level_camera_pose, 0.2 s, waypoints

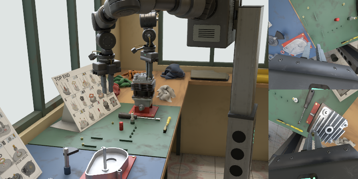R 76 395 1652, 0 100 0, -49 0 87, 10. L -116 368 1261, 0 100 0, 80 0 60, 20. Base. Camera 1435, 0 28 96, 100 1 0
R519599663500600500451500587010 L471592565500600500580500560020 B500500500

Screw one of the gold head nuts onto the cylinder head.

R518599663500600500502500600008
